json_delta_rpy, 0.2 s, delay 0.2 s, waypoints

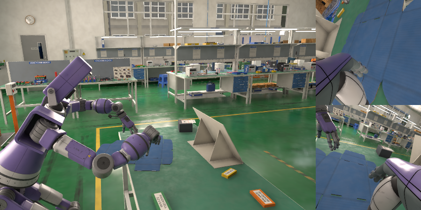R 610 -45 109, -8 34 -94, 57 78 24, 96, tips 15 -12 123, 21 106 124, 4 106 125, -13 107 122. L 532 335 68, 11 27 -96, -60 78 16, 96, tips 15 12 123, 21 -106 124, 4 -106 125, -13 -107 122. Base. Camera 332 -1288 691, 25 94 -24, 97 -26 -2

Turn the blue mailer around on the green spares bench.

{"right": {"position": {"x": 26.3, "y": 62.5, "z": -11.7}, "rotation": {"roll": -14.3, "pitch": -9.5, "yaw": 10.9}, "thumb": {"thumb_x": 0.0, "thumb_y": 0.1, "thumb_z": 0.0}, "index": {"index_x": 0.0, "index_y": -0.1, "index_z": 0.0}, "ring": {"ring_x": 0.0, "ring_y": -0.1, "ring_z": 0.0}}, "left": {"position": {"x": 0.0, "y": 0.1, "z": -0.2}, "rotation": {"roll": -0.1, "pitch": 0.0, "yaw": 0.0}}, "base": {"forward": 0.3, "left": 0.2, "turn_left": 0.0}}
